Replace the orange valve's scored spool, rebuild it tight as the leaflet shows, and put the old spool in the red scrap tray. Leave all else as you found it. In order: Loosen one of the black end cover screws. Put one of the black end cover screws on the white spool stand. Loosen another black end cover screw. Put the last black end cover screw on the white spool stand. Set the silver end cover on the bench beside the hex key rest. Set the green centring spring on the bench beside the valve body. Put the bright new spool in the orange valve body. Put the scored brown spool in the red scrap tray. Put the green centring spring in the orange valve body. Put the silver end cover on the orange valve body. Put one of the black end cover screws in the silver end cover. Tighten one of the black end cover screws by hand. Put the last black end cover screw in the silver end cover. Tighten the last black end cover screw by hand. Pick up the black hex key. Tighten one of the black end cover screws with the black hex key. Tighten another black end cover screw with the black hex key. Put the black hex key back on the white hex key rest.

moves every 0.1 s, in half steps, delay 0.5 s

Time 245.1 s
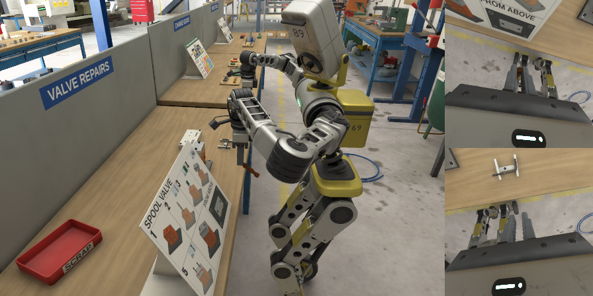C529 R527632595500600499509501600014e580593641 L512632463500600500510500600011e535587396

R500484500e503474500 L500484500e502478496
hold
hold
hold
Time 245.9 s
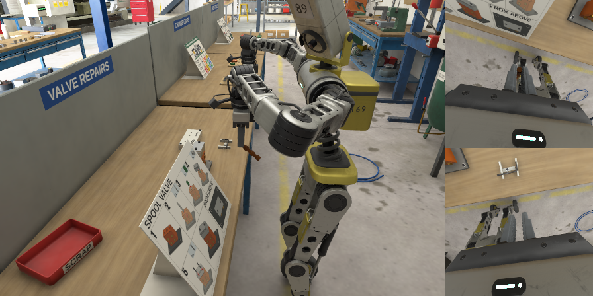C529 R527618595500600499509501600014e580580641 L512618463500600501510499600011e535574396

B537500518
B544501522
B541501521
B529501515
B512500505
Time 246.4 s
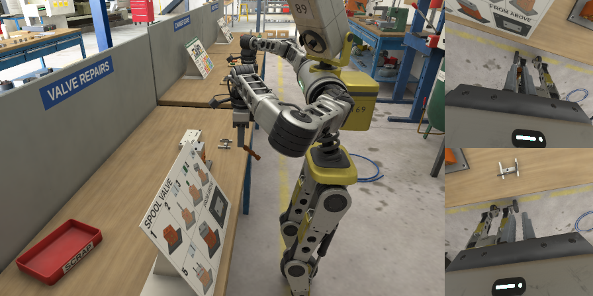C529 R525617594500600499508501600014e574580641 L511617463500600501509499600011e533574395

B501500493
B498500480
B499500468
R498502501 B500500456
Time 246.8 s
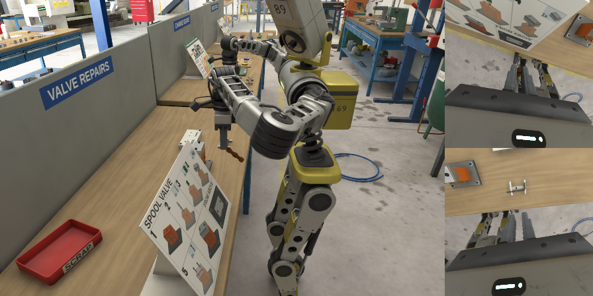C529 R501618591500600499502501600014e550580640 L496618459500600501503499600011e523574393

B501500446
L501498502 B501500438
R501500502 L500500503 B502500431
B502500426
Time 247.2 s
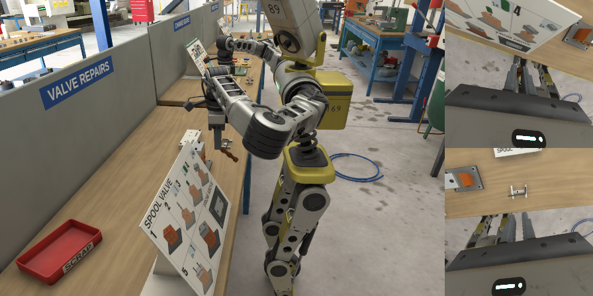C529 R502617592500600500504500600014e552580641 L494617461500600501505499600011e520574394

B501500424
B501500424
B501500425
B501500429
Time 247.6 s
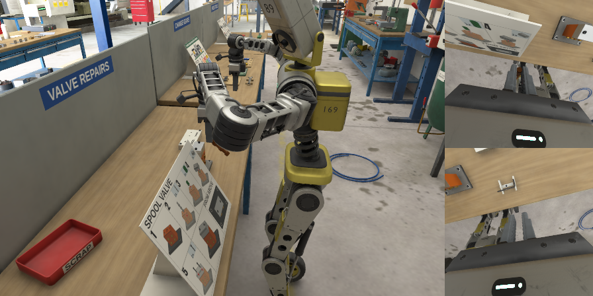C529 R518618604500600499522501597014e580580643 L486617476500600500523500597011e496574408

B501500436
B501500445
B501500455
B501500466
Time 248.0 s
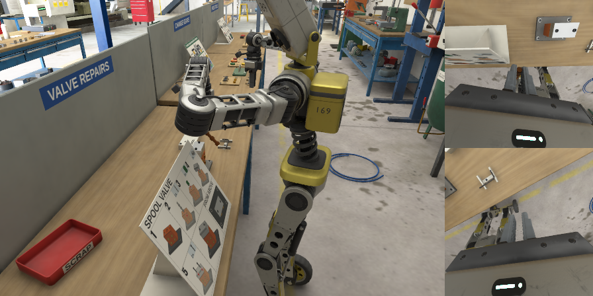C529 R540618615500600499544501590014e610580638 L480618498500600500545500590011e474574429

R497498500 L499498498 B500500478
B500500490
L500500497
L500500497
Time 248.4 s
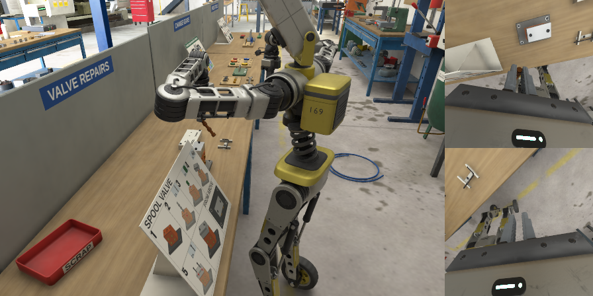C529 R559618620499600500560501580014e630580630 L478618516500600500560500580011e461574448

hold
hold
L489506488499506498500
L474514472498516497500
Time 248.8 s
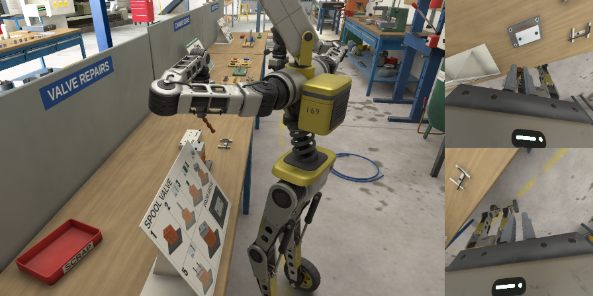C529 R565617620500600500564501577014e635580628 L479617521500600500565500576011e458574452

L454524450494528495500
L437530435492536493500
L426536423490544493500
L420540415487548493500
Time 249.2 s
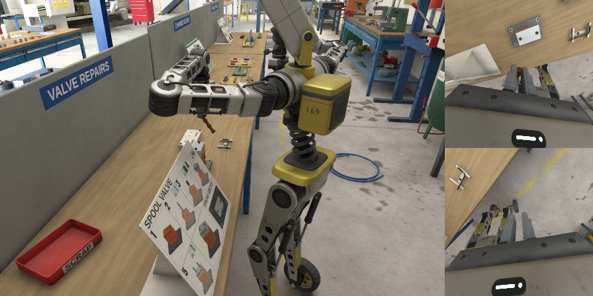C529 R565617620500600500564501577014e635580628 L478618520500600500565500576011e459574451

L418540412485548494500
L416540410486548495500
L416540410485548497500
L416540410484548499500
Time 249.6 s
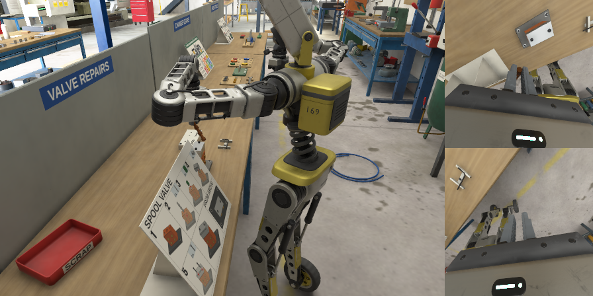C529 R565617620500600500564501577014e635580628 L467623509504600495580499560011e464580439

L415540412484548499500
L415540412484548499500
L412538411484550502500
L412538411484550505500
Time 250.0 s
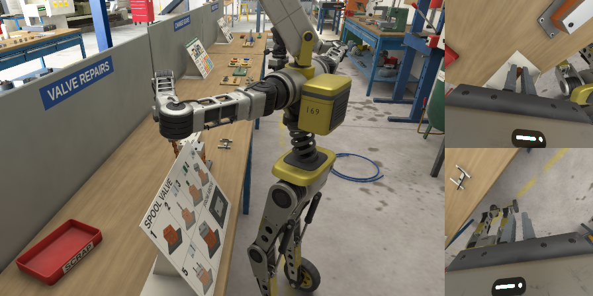C529 R565617620500600500564501577014e635580628 L449632490506599484596499528011e470583430

L413538413482548506500
L412538414483548508500
L409538414484548509500
L409538414484548509500
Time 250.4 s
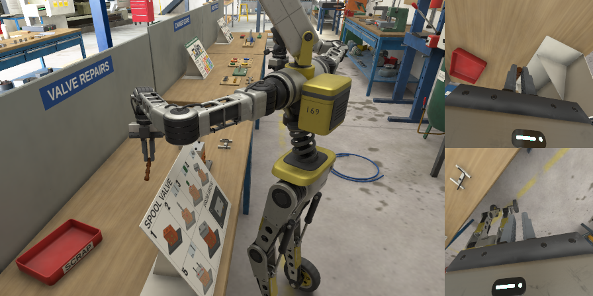C529 R565617620500600500564501577014e635580628 L431641471499596472600499492011e473585427

L410536415486548511500
L411536420487548513500
L415534424488546514500
L422530434488542514500
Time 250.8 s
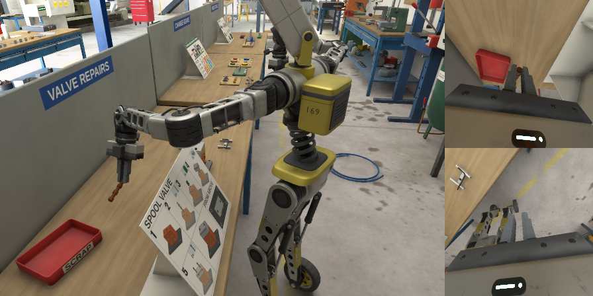C529 R565617620500600500564501577014e635580628 L411650452484592464591500458011e474586426

L440522451491532512500
L458512472496522508500e488502511
L479506489499510506500e494496505
L490500500
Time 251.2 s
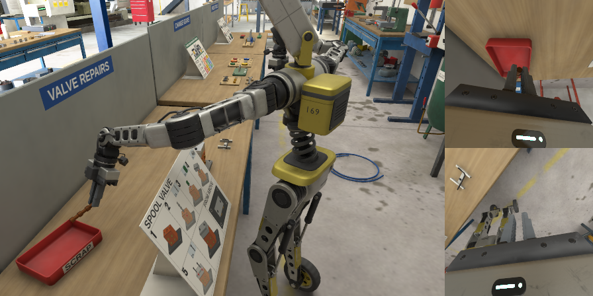C529 R565617620500600500564501577014e635580628 L392658434465586464571499429011e474587426

hold
hold
L502522503
L506550505500502500500
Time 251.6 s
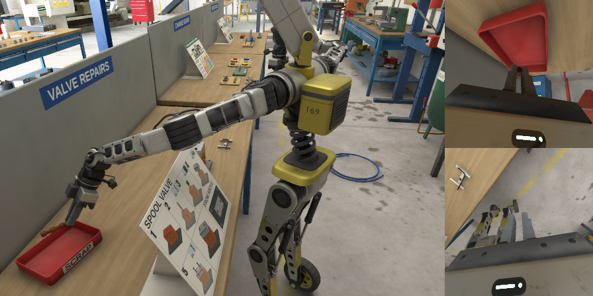C529 R565617620500600500564501577014e635580628 L381662424452582468555499416011e472588428

L508574507498502501500
L509586506
L507572502
L503548500
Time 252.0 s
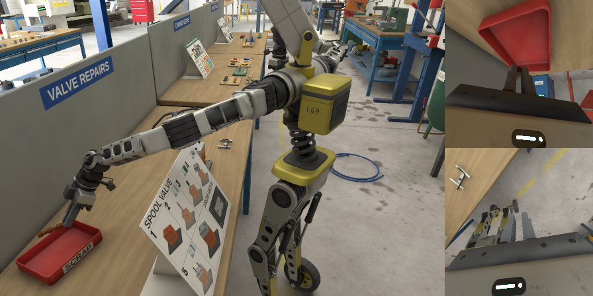C529 R565617620500600500564501577014e635580628 L380663424451582469555500416011e471588429

L501522502
L501508502
L501502502
hold
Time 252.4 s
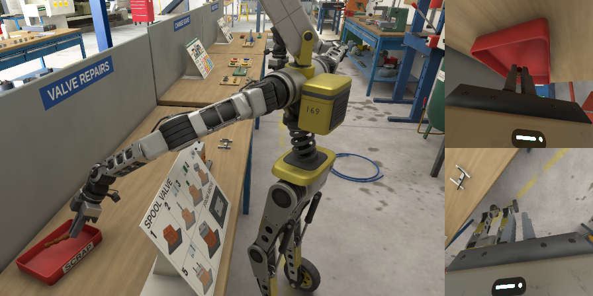C529 R565617620500600500564501577014e635580628 L382677425451581469554500416011e468592433

L500502500500500497519
hold
L500500500
hold
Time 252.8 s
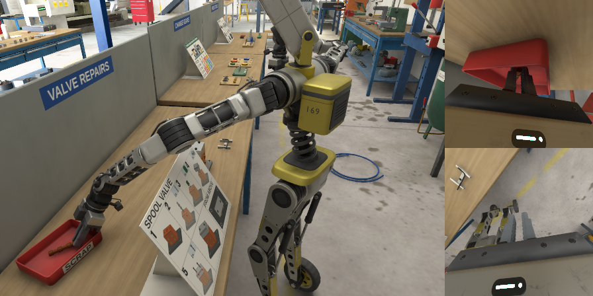C529 R565617620500600500564501577014e635580628 L382684425450581468554500416011e467596436

L500496500
L500480500
L500460500
L500430500
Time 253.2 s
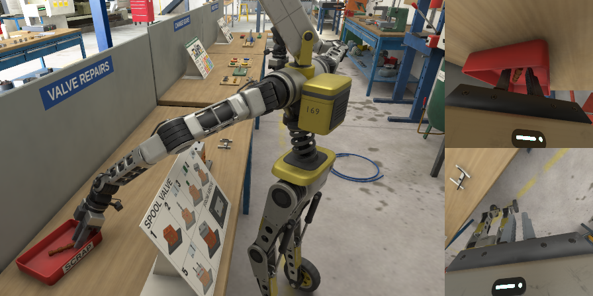C529 R565617620500600500564501577014e635580628 L382684425451581468554499416030e466596437

L500404500
L500390500
L500388500
L500396500
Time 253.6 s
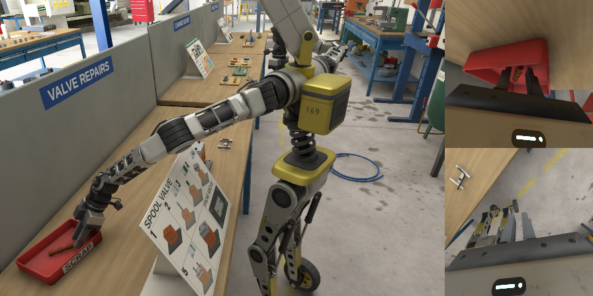C529 R565617620500600500564501577014e635580628 L382681425451581468554499416030e468593434

L500410500
L500434500
L500460500
L499482498
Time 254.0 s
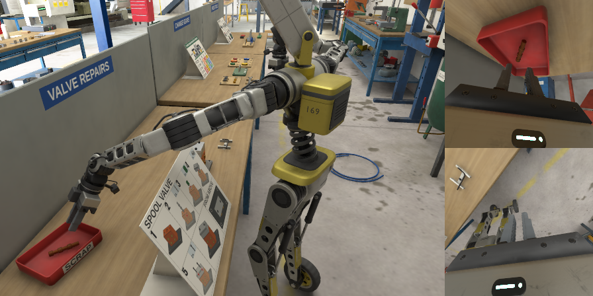C529 R565617620500600500564501577014e635580628 L382660425451581468554500416030e474587425

hold
L498500501
hold
hold
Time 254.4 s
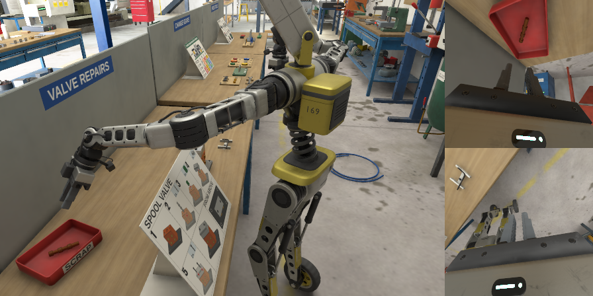C529 R565617620500600500564501577014e635580628 L383644425451581468554500416030e477585423

hold
L500500500
hold
hold
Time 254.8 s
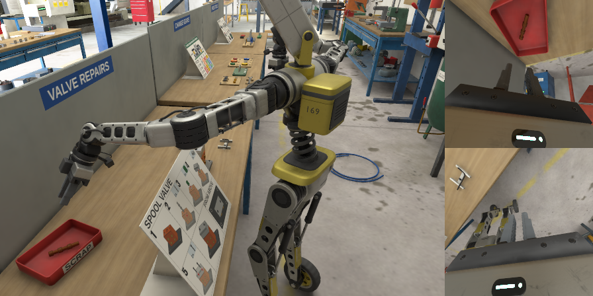C529 R565617620500600500564501577014e635580628 L382641425451581468554499416030e477585422

hold
hold
hold
hold
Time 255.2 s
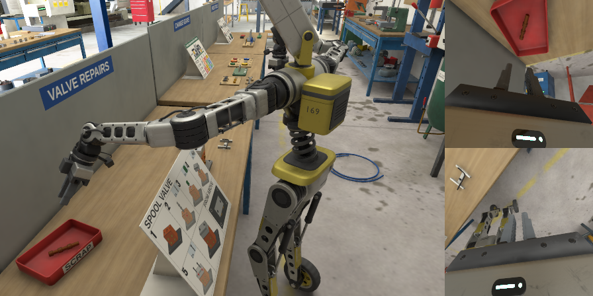C529 R565617620500600500564501577014e635580628 L382641425451581468554499416030e477585422

hold
hold
hold
hold
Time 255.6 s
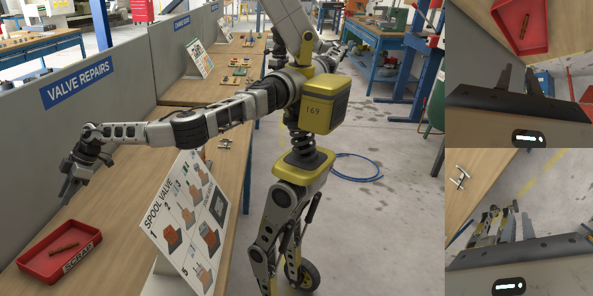C529 R565617620500600500564501577014e635580628 L382641425451581468554499416030e477585422

done
